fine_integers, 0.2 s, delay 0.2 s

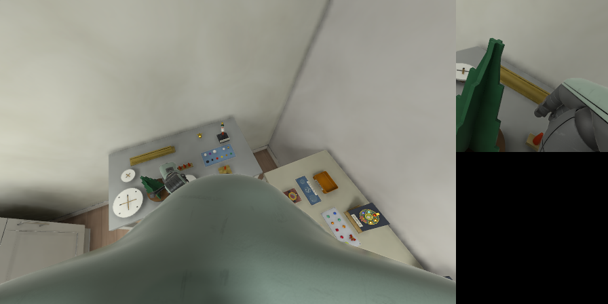R 388 329 919, 0 23 -97, 90 42 10, 80, tips 19 -12 148, 20 121 150, 8 52 90, -13 48 80. Base. Camera 96 0 1728, 49 0 -87, -1 -100 0
38781,32928,91912,-16000,-25408,-2910,8027,1931,-1248,14764,2029,12149,14960,785,5229,9022,-1341,4834,7983,0,0,0

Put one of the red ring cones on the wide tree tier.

41377,32512,91175,-16358,-26506,-1843,6321,1945,20,14880,1926,11002,15002,784,5198,8991,-1339,4875,7974,0,0,3
